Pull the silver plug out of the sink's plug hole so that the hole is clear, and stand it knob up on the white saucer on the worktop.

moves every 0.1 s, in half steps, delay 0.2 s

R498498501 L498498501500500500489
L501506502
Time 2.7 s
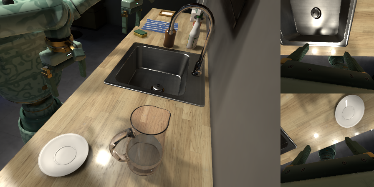C540 R448590360500600500454500411110e385542325 L494576454500600500453500412110e463540517

L508518503499500498490
R500500500 L516538507
L523556510499500498489
L531572514499500496500
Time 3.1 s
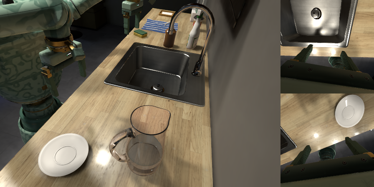C540 R448590360499600500454500411110e385542325 L496578454501600499453500412089e464541518

L536584516498500494490
L539590517
L539592517497500497489
L539592517496500495500
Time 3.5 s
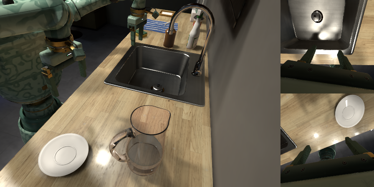C540 R448590360499600500454500411110e385542325 L503595457503600498453500412068e466551521

L539590519498500494489
L541590518498500494500
L541590517498498494500
L541592517498500494500
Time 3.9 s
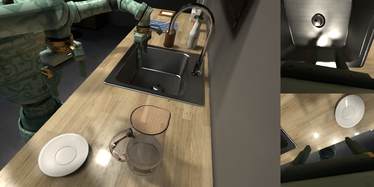C540 R448590360500600500454500411110e385542325 L512616461506600497453500412046e468562524

L543592518498500494500
L545590517496500495500
L547588516495500493500
L547584516
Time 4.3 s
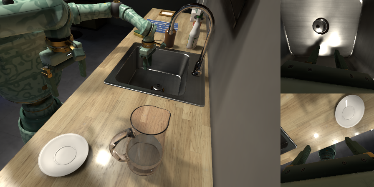C540 R448590360500600500454500411110e385542325 L521637465509599495453500412046e470572523

L550580517498498494500e510532475
L547570516
L542556514499500496500
L534540510
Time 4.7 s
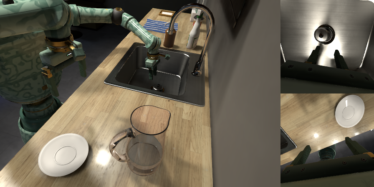C540 R448590360500600500454499411110e385542325 L532655469512599493453500412046e472580519

L524526508
L514514503
hold
hold
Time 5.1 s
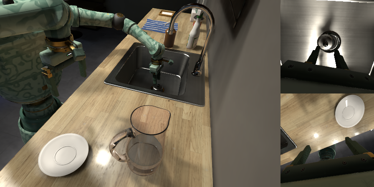C540 R448590360499600500454499411110e385542325 L538664471513599493453500412046e473586513

hold
hold
hold
L500496500
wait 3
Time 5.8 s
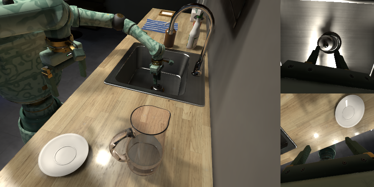C540 R448590360499600500454499411110e385542325 L539664471513599493453500412046e474587513

L506504500
L515512499
L517520500
L513526501
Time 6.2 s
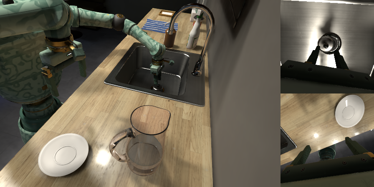C540 R448590360499600500454499411110e385542325 L540665471513599493453500412046e474587512

L509526501
L504522500
L501514502
L498508501
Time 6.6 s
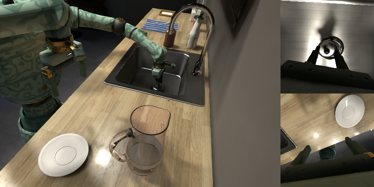C540 R448590360499600500454499411110e385542325 L543670471513599493453500412046e475591506

hold
hold
L500500500500500500460
L500500500500500500460
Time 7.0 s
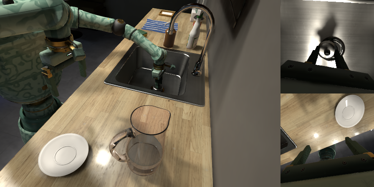C540 R448590360499600500454499411110e385542325 L543672471513599493453500412046e475592506

L500498500500500500471
L498498501
hold
L500492500
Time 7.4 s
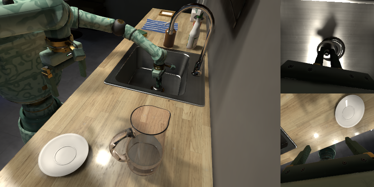C540 R448590360499600500454499411110e385542325 L543672471513599493453500412020e475592505

L500484500
L498474501
L498470501
L498472501
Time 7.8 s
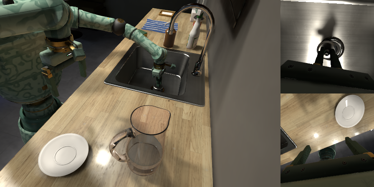C540 R448590360499600500454499411110e385542325 L543670471513599493453500412020e475591506

L498476501
hold
L500494500
L500498500
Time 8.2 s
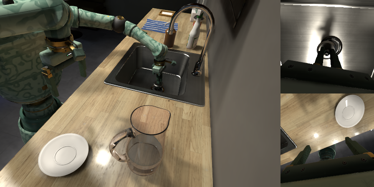C540 R448590360499600500454499411110e385542325 L543665471513599493453500412020e475589508

hold
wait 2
L493490492
L483480483
L471468470e499472515
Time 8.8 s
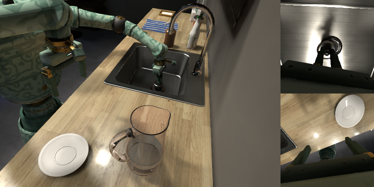C540 R448590360499600500454499411110e385542325 L543664471513599493453500412020e475588508

L461456459
L455442449
L452434443
L452428441
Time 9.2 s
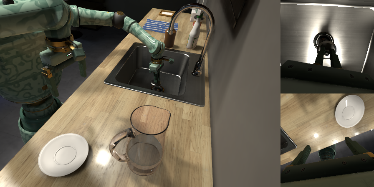C540 R448590360499600500454499411110e385542325 L537658464514599493453500412020e474583511

L454424441
L456424440
L455424438
L456426436
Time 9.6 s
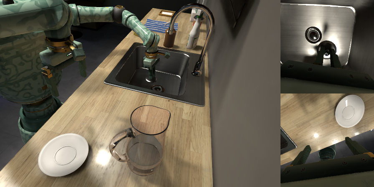C540 R448590360499600500454499411110e386542325 L526641451513599493453500412020e475576512

L457430433
L455438427e505456453
L454446424
L453460417
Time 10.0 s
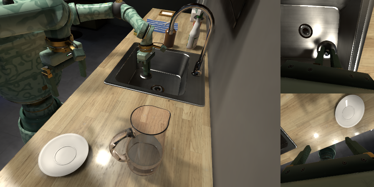C540 R448590360499600500454499411110e386542325 L516626436513599493453500412020e476568506

L451472412500500500500
L451486412
L451498412
L452510414499500498500
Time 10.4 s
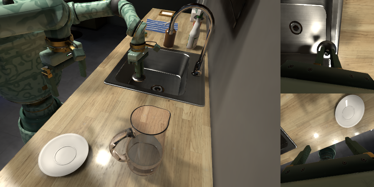C540 R448590360499600500454499411110e386542325 L506618418513599493453500412020e476560493

L455518417
L462522429
L468522444
L477516464
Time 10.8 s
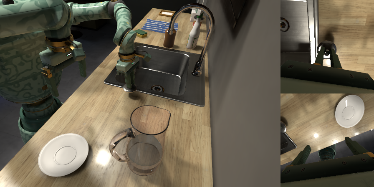C540 R448590360499600500454499411110e386542325 L496621399513599494453500412020e475559476

L485512478
L493506488
hold
hold
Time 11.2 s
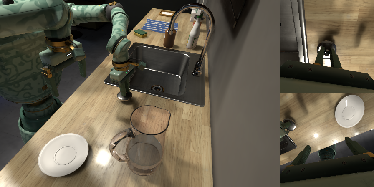C540 R448590360499600500454499411110e385542325 L491625391513599493453500412020e474561467

hold
hold
hold
L499500503
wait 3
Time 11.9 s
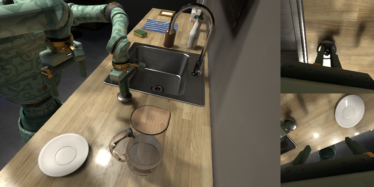C540 R448590360499600500454500411110e385542325 L491625391513599493453500412020e474562467

L498500501
L498504501
L498508501
L500510500
L500510500
L499510503
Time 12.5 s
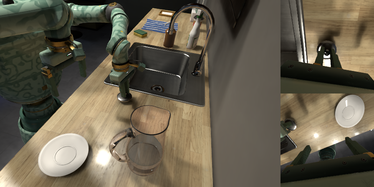C540 R448590360499600500454500411110e385542325 L491626391513599493453500412020e474562467

L499510503
L498510501
L498510501
L498510501
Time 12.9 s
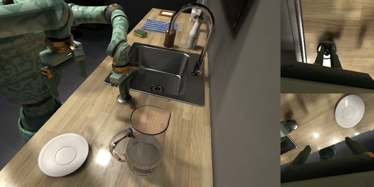C540 R448590360499600500454500411110e385542325 L491629392513599493453500412020e474564467

L498498501
hold
L500498500
hold
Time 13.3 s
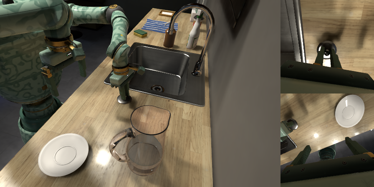C540 R448590360500600500454499411110e385542325 L491630392513599493453500412020e474564467

hold
hold
L500498500500500500533
hold
L498498501
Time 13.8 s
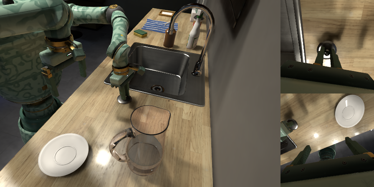C540 R448590360499600500454500411110e385542325 L491630391513599493453500412020e474564467

hold
R501500502500500500484 L498496501
R509506507499500498500 L498482501
R519516516499500498484 L501464504
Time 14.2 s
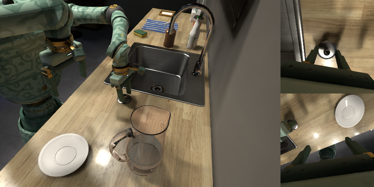C540 R448590360499600500454500411110e385542325 L491629391513599493453500412053e474564467

R535528529499500496500 L508446516
R552540540495500493484 L519436531
R564550550495500493500 L535444557
R573554556496500491484 L547464578
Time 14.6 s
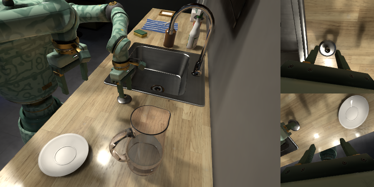C540 R452593363501600499454500411078e390544328 L492622393513599493453500412053e474561469

R576556559496500491500 L553476587
R573556557496502491500 L553478589
R573556556496502491500 L553478589
R569554553496500491500 L551480588
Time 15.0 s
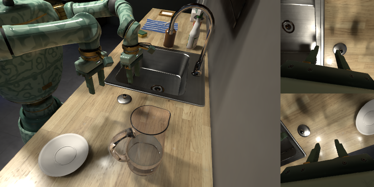C540 R468605374506600496454499411046e403551338 L502613408513599493453500412053e476557482

R561548547496500491500 L549482582
R549538539497500493500 L546482575
R536528527 L535486557500500500500
R524518517 L521490537
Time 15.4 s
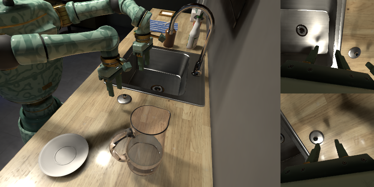C540 R483617386511599494453500412046e414559353 L513609427513599493453500412053e476558497

R512508508 L509494518
hold
hold
hold
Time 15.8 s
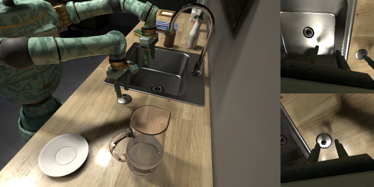C540 R489621390513599493453500412046e417563361 L519607436513599493453500412053e475558503

hold
hold
R498496501
hold
hold
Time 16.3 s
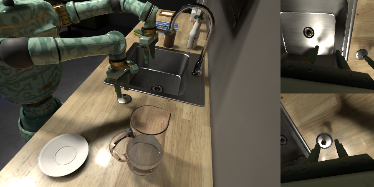C540 R489621390513599493453500412046e417563361 L519607436513599493453500412053e475558502

hold
R500506506
R503514514
R504522516
R503526514
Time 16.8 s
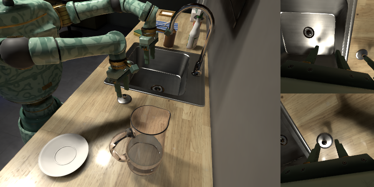C540 R489622391513599493453500412046e418563361 L519607436513599493453500412053e475558502

R501524508
R499520503
R500514500
R500510500
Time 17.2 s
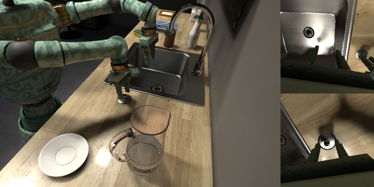C540 R490628393513599493453500412046e419566364 L519607436513599493453500412053e475558502

hold
hold
R498498501500500500460
R498498501500500500460
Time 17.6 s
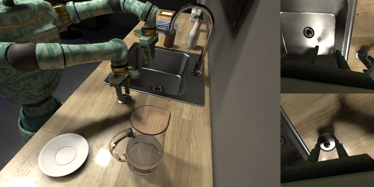C540 R490630394513599493453500412046e419568364 L519607436513599493453500412053e475558502

R498498501500500500465
hold
hold
R500492500
R500484500
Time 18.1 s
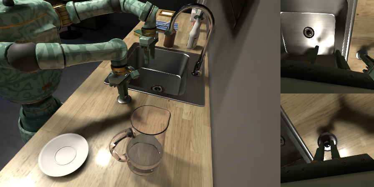C540 R490629394513599493453500412019e419568364 L519607436513599493453500412053e475558502

R498476501
R498470501
R498470501
R498478501
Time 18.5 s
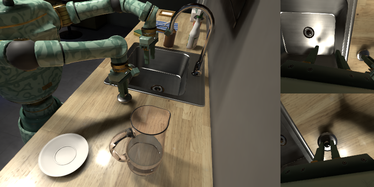C540 R490626394513599493453500412019e419566364 L519607436513599493453500412053e475558502

R498486501
hold
hold
hold
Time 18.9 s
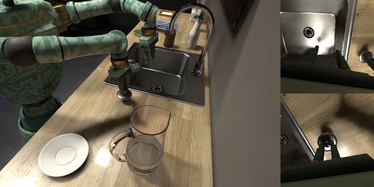C540 R490622394513599493453500412019e418563364 L519607436513599493453500412053e475558502

R494496490
R485492478
R476486460
R466484445e473490431
R458486430
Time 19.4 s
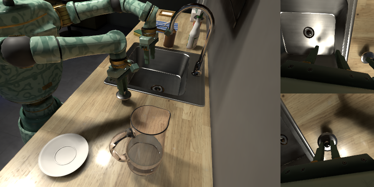C540 R488621391513599493453500412019e417562361 L519607436513599493453500412053e475558502

R452488420
R449488417
R445492414
R447492413
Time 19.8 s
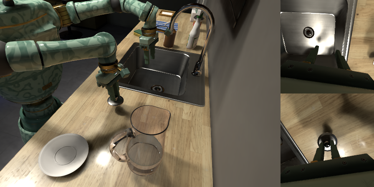C540 R480618377514599493453500412019e410560345 L519607436513599493453500412053e475558502

R447494413
R448496415
R448496415
R447498413
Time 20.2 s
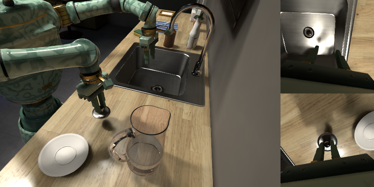C540 R469617358514599493453501412019e397558328 L519607436513599493453500412053e475558502

R448502415
R449508419
R453514422
R460518436
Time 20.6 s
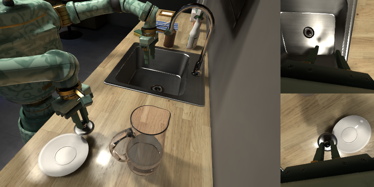C540 R457617340514599493453501412019e383558317 L519607436513599493453500412053e475558502

R468520450
R478516466
R485512478
hold
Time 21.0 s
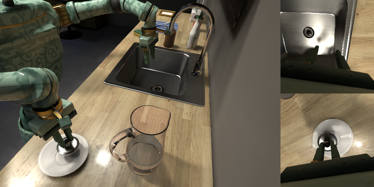C540 R449621325513599493453501412019e372560311 L519607436513599493453500412053e475558502

hold
R500498500
hold
R498500501
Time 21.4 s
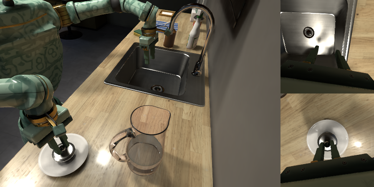C540 R447623322513599493453500412019e370561310 L519607436513599493453500412053e475558502

R499504503
R499508503
R499510503
R496510501
R496508501
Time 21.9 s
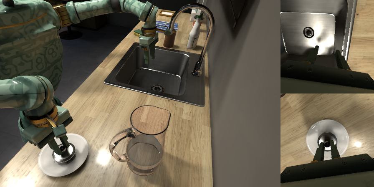C540 R447624323513599493453500412019e370562310 L519607436513599493453500412053e475558502

R498508501
R499510503
R499510503
R498510501
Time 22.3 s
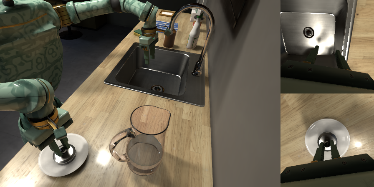C540 R447626323513599493453500412019e370563309 L519607436513599493453500412053e475558502

R498510501
R498498501
hold
hold
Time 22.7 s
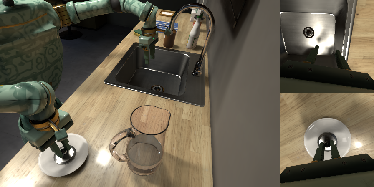C540 R447628323514599493453500412019e370564309 L519607436513599493453500412053e475558502

hold
hold
hold
R500500500500500500533
hold
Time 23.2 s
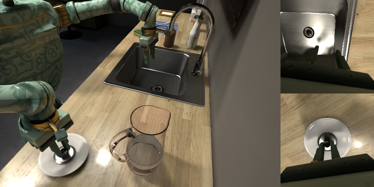C540 R447628323513599493453500412019e370564309 L519607436513599493453500412053e475558502

hold
hold
hold
R498488501
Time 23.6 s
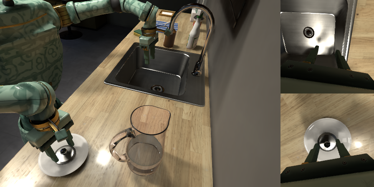C540 R447628323513599493453500412052e370564309 L519607436513599493453500412053e475558502

R498476501
R496456501
R493436505
R486426509
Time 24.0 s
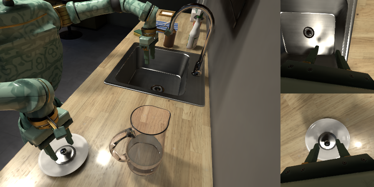C540 R447625323513599493453500412052e370563309 L519607436513599493453500412053e475558502

R479428512
R477442513
R481458512
R488476507
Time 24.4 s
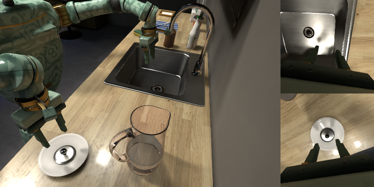C540 R443610325514599493453500412052e367556310 L519607436513599493453500412053e475558502

hold
R498498501
hold
hold
